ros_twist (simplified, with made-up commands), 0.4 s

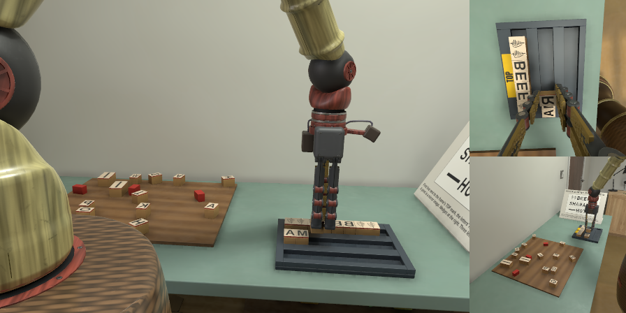R 340 -476 76, 0 1 -100, -96 27 1, 33. Base. Camera -392 -195 386, 96 -14 -25, -14 -99 0

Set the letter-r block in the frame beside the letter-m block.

twist: {linear: {x: -0.002, y: 0.001, z: -0.032}, angular: {x: 0.00, y: 0.00, z: 0.02}}
gripper: {position: 0.024}
cmd_vel: {linear: {x: 0.000, y: 0.000}, angular: {z: 0.000}}
